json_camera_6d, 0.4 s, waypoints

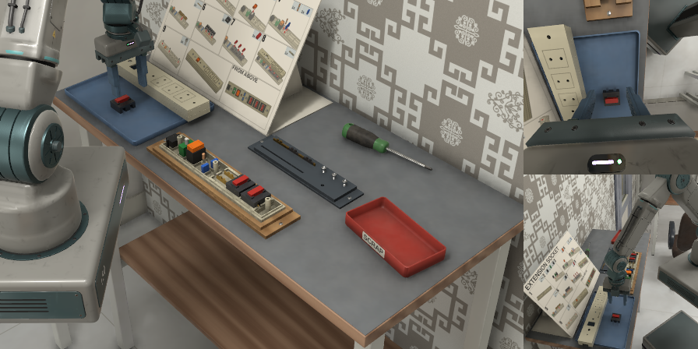R -275 -185 1704, 1 80 60, -76 40 -52, 54. Base. Camera 951, -1 -80 -60
{"arm": {"position": [-0.275, -0.185, 1.704], "rotation": [0.655, 0.446, -0.610, -0.756, 0.399, -0.519], "gripper": 0.054}, "base": [0.000, 0.000, 0.000]}

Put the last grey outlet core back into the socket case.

{"arm": {"position": [-0.301, -0.182, 1.747], "rotation": [0.656, 0.448, -0.607, -0.755, 0.402, -0.518], "gripper": 0.055}, "base": [0.000, 0.000, 0.000]}
